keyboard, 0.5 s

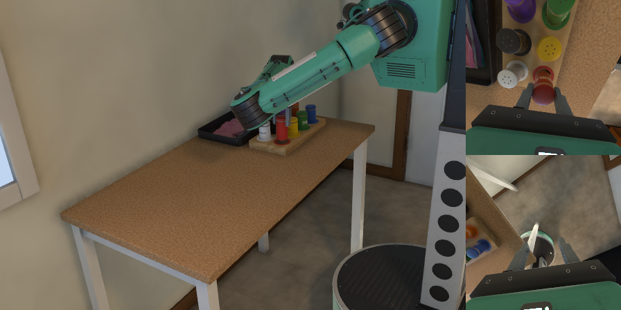R 461 577 2043, 0 100 0, 83 0 56, 61. L 127 668 1661, -2 100 0, 82 2 -58, 42. Base. Camera 779, -3 43 90, 100 8 0

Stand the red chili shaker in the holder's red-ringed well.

L> d1 f9 w1 x5
